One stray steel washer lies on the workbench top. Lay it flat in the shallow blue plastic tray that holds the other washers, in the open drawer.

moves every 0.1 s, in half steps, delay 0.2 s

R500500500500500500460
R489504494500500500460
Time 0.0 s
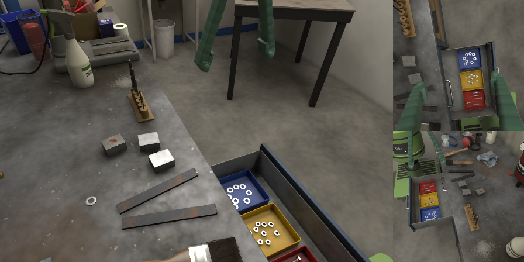C541 R525568385500600500591500540140e585444321

R476510485502500501460
R455518471504498501500
R436524459505496504500
R424530452507496505460
R419532448507498505460
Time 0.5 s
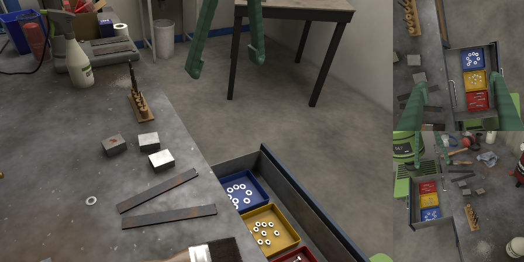C541 R519570381500600501591500541137e582445320

R415532447507498505460
R415532447507496505460
R417534448507496505460
R418534446506496507460
R416532445506496507460
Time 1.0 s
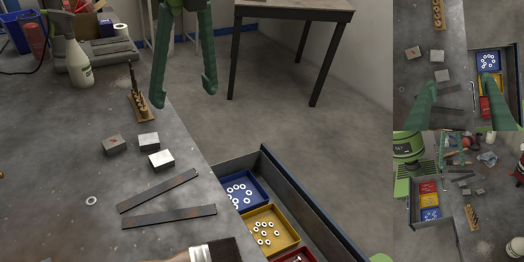C541 R494580366497600509590499544100e570450314

R415532447506496507460
R415534447507496505460
R417532448507498505460
R417534448506498507460
R419540448506496507460
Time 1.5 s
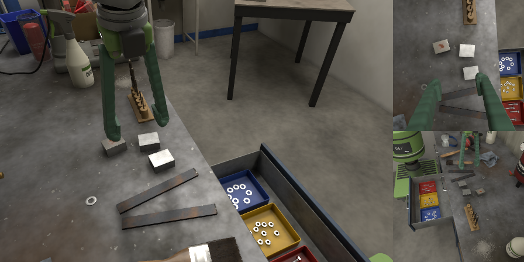C541 R471589351493599515588499547074e555460307

R424550451504498506460
R431562455501500503467
R443564464
R457562473
R472550483
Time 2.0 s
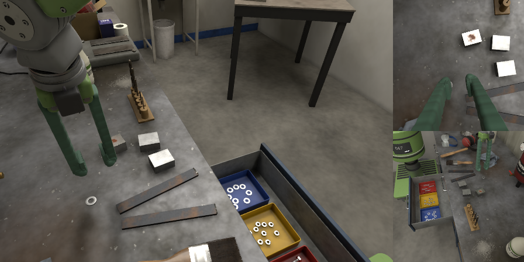C541 R450603337492598518588499548029e541476300

R484536492
R491522495
hold
hold
R499498502
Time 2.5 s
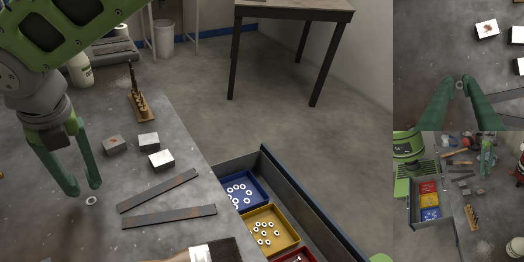C541 R444614333491598518588499548019e535488298

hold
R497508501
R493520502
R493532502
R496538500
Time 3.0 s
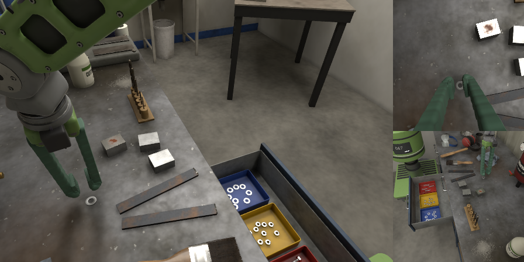C541 R443615334490598518588500548019e535488298

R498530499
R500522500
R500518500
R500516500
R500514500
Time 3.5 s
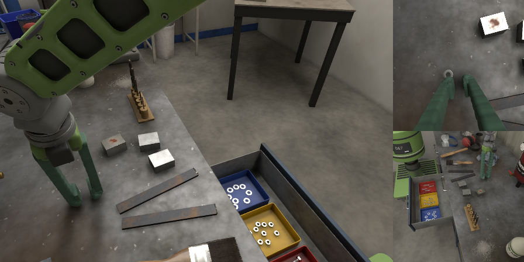C541 R443623334491598518588499548019e532495298

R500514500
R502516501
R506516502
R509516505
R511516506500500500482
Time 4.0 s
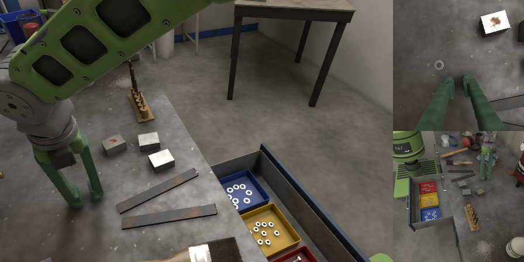C541 R443624334490598518588500548018e532496299

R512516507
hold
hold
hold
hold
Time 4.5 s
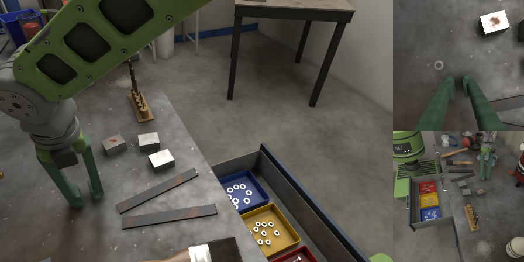C541 R443624334489598518588501548016e533494299

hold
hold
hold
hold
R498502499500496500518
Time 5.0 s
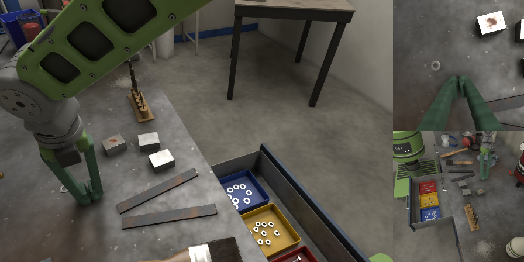C541 R444624335490598518588500548000e533494299

R497486501502494501500
R488462504501492503500
R476446508501488503500
R453464519502486501500
R431488524502486501500
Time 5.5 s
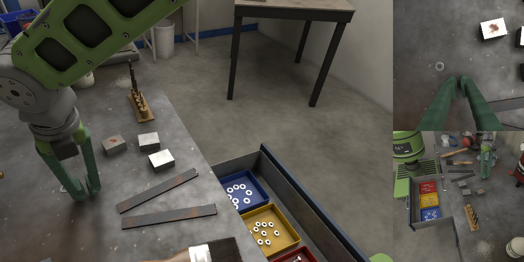C541 R442619335488598518585501553010e534492299

R435502521502488501500
R446502518504492501500
R461500513503494503500
R473502509501494503500
R487500506
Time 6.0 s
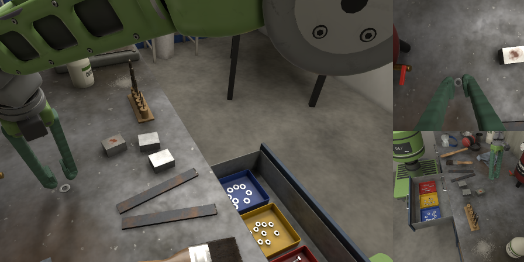C541 R427616341486597519579499562018e529510301

R495500502501500503500
hold
R498500499
hold
hold
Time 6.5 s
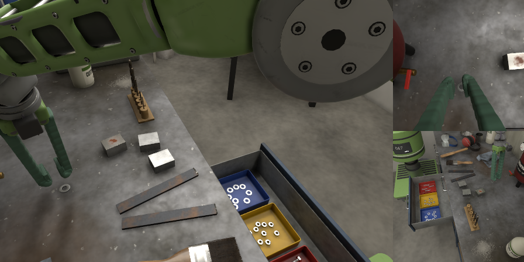C541 R425615341485597519578500563018e529516302

R500514500
R500528500
R500538500
R500536500
R500530500
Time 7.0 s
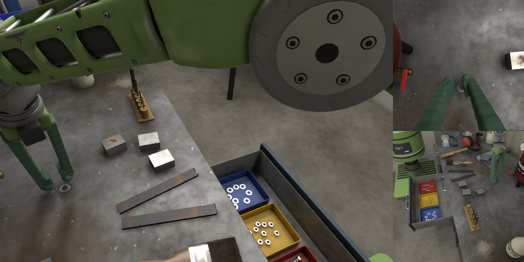C541 R424620341485597519578500563018e528518302

R498520499
R498520499
R500524500
R501524503
R505524504
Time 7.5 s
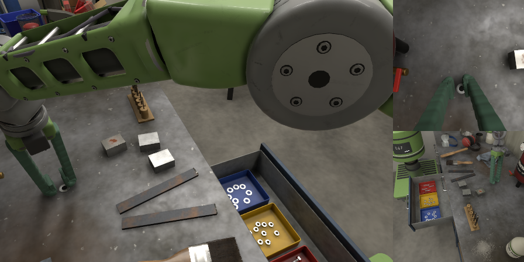C541 R425624341485597519578500563019e528523301

R507524505
R508524507498500499482
hold
hold
hold
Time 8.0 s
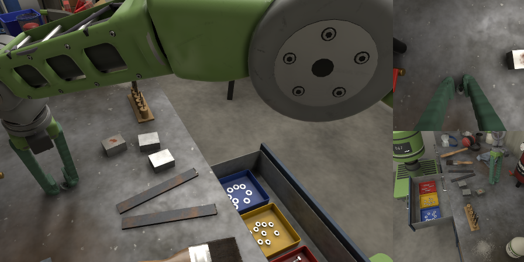C541 R426624342485597519578500563019e528521302

hold
hold
hold
hold
hold
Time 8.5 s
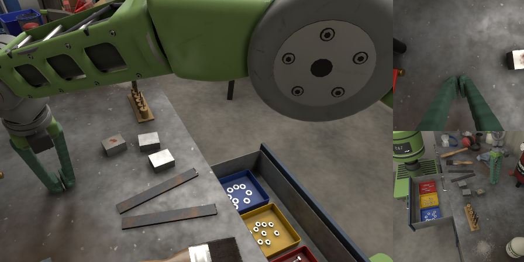C541 R426624342485597519578500563002e528521302

hold
R506502502
R509480503
R520444510
R536420518
R560432529
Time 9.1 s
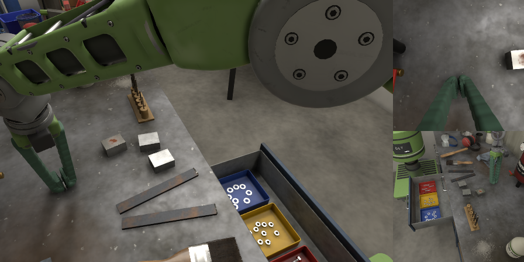C541 R426623343485597519578500563002e529516302

R582458539
R594478546500506496500
R598494547500510494500
R598502547501512492500
R598502547502514490500
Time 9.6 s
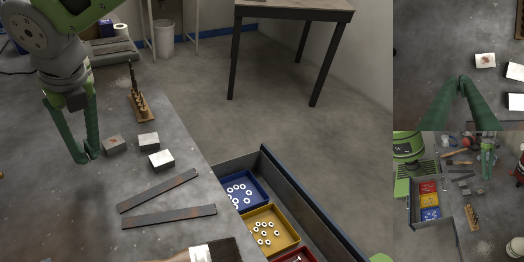C541 R444608352484597519579501562002e539485307

R598500547502514490500
R598500547502514490500
R597500549502516490500
R595500548503516493500
R595500548503514493500
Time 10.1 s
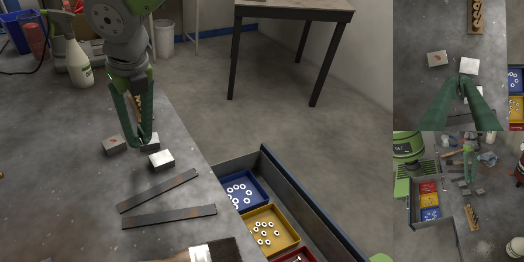C541 R469608363492597521585496553002e549471313

R598502547501514492500
R596508546501514492500
R596516546503514491500
R592528545503514491500
R586542543503514493500
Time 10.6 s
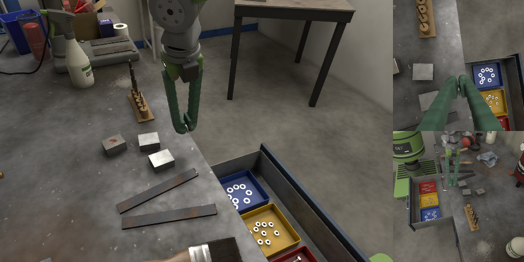C541 R499609378501597523591490539002e558464320

R581556541503514493500
R575564539503514493500
R568574534503514493500
R562580529502514494500
R555584529502514494500
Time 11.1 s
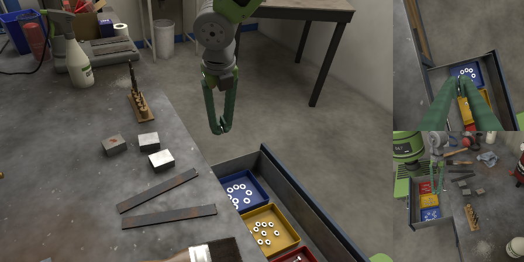C541 R523622390511596524595482526002e562469330

R554588527504512495500
R550592525503506497500
R544594520
R536596518502500501500
R527600514
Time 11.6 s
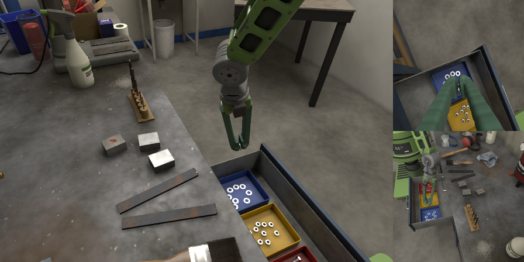C541 R539646398519595523596477515002e560486342

R520604510
R514602507
R506596507
R501586503
R500562500
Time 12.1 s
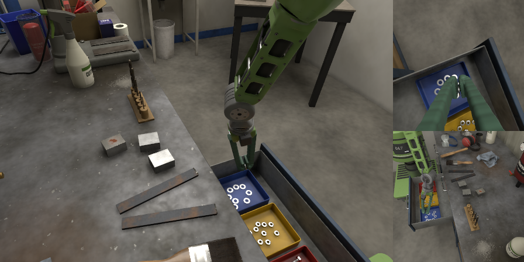C541 R546675401519595523596477515002e559509351

R497540501
R497518501
R500506500
hold
hold
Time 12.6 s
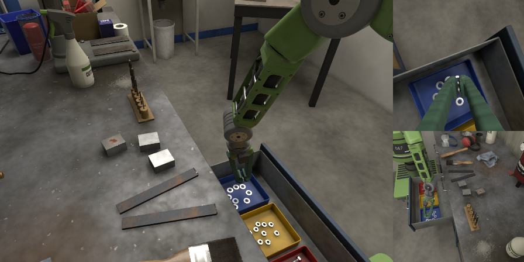C541 R547690401519595524596477515002e558524352

R502512494
R504524489
R503534486
R503538486
R501536492
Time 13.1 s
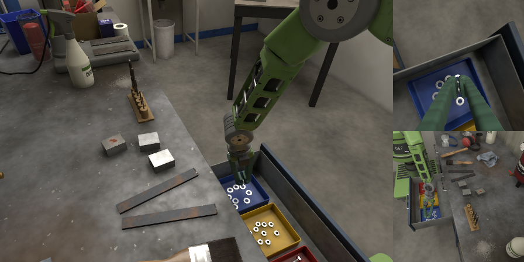C541 R547693400519595524596477515002e558526352

R501530496
R501522498
R500516500
R497508501
hold
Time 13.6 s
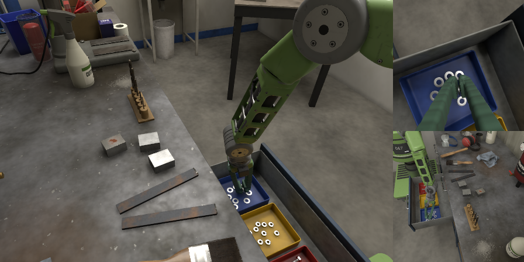C541 R548702398519595524596477515002e558534351

hold
hold
R500500500500500500512
hold
hold
hold
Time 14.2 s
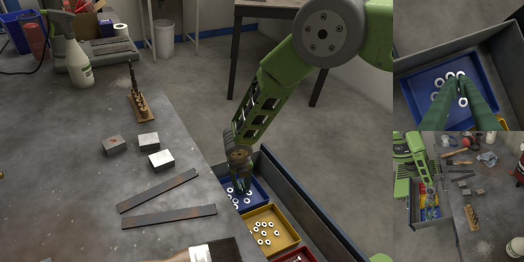C541 R547703398519595524596477515002e558535351

hold
hold
R496498499
R484496496
R482490497
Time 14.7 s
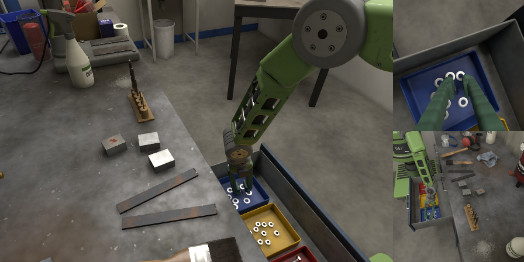C541 R547703398519595524596477515018e558535351

R488486498
R496476499
R500458500
R499436502500500500532
R500412500
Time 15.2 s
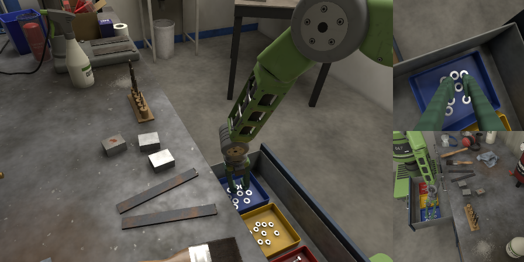C541 R544699397519595524596477515018e556532349

R502400501
R502396501
R503396499
R501396498
R500422500
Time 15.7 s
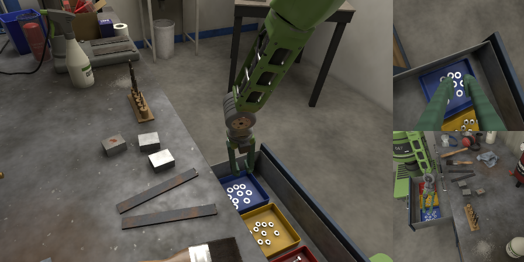C541 R544672398518595525596478516024e557508349

R500464500
hold
hold
hold
hold
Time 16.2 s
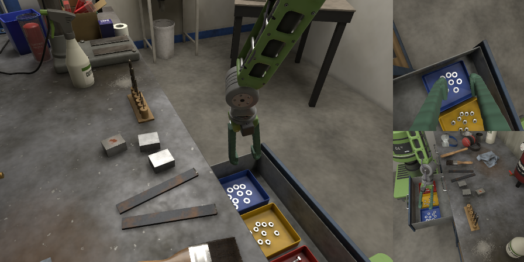C541 R544659398518595524596478515050e560494346

hold
hold
hold
hold
hold
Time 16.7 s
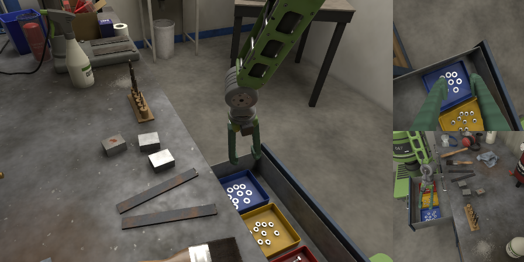C541 R544659398519595524596477515050e560494346

hold
hold
hold
hold
hold
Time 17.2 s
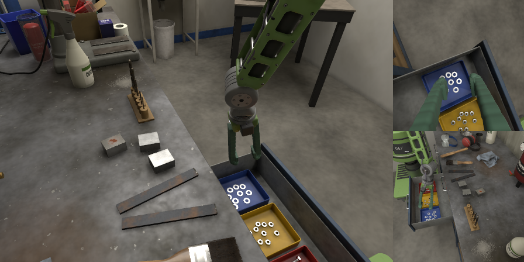C541 R544659398519595524596477515050e560494346

done
